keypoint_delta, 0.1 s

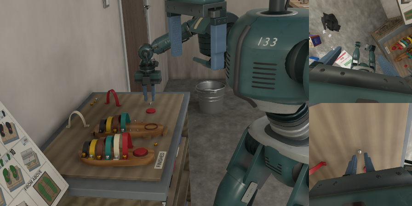R -61 560 1430, 0 100 0, 98 0 -18, 22. L 61 161 603, 0 100 0, -50 0 87, 110. Base. Camera 605, -3 38 93, 100 7 0

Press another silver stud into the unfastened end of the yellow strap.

R501513503500500501500500501 L500501500 B500500500
